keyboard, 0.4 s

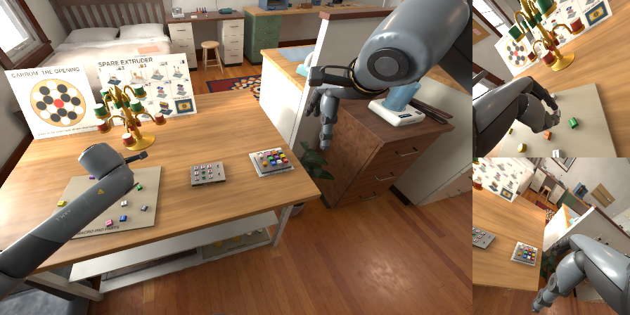R 183 262 351, 0 100 0, 7 0 100, 96, tips 17 -13 122, 29 106 124, 6 107 125, -18 107 121. L -379 530 420, -3 100 4, 61 5 -79, 1, tips 17 -33 124, 24 -57 125, 6 -44 72, -13 -40 64. Camera 1405, 0 72 69, 100 0 0

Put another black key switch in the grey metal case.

L> d86 r5 w22 e3 x1
